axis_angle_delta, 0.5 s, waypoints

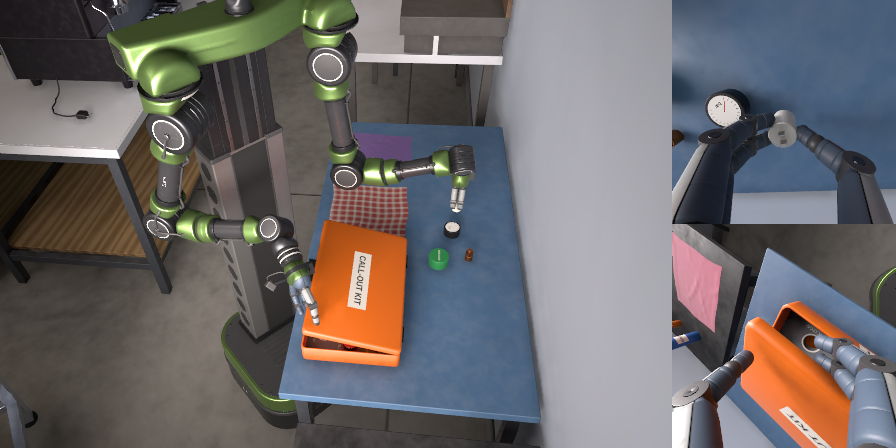R 414 -141 132, 47 -8 -88, -87 15 -47, 66, tips 0 -42 145, 12 41 147, -12 41 147. L 320 516 68, 1 0 -100, -60 80 -1, 21, tips 0 20 144, 12 -18 147, -12 -18 147. Base. Camera 1193 -590 1334, -58 41 -70, 61 79 -5

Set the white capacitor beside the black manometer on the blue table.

right position: 0.1 0.1 0.0; rotation: 0.39 0.08 -0.92 0.4; gripper: 6.5; thumb: 0.0 0.0 0.0; index: 0.0 0.0 0.0; middle: 0.0 -0.2 -0.1
left position: -2.9 0.6 -3.2; rotation: 0.00 0.01 1.00 3.0; gripper: 0.6; thumb: 0.0 -1.3 -0.4; index: 0.0 1.3 -0.5; middle: 0.0 1.3 -0.5
base: 0.0 0.0 0.0
